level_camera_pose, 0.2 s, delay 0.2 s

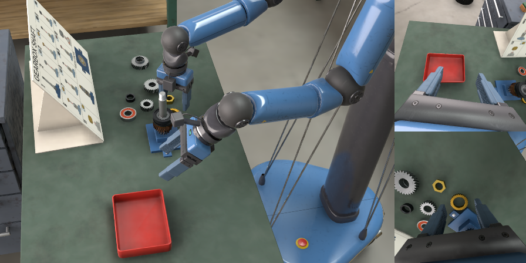R -36 1098 1171, 0 100 0, 91 0 -42, 63. L -45 968 827, -67 74 -3, -3 0 100, 74. Base. Camera 1155, 2 72 69, 100 -3 0
R491775543500600500591500458063 L489742457433574497497500600074 B500500500

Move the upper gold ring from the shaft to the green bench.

R490781542499600500591500458063
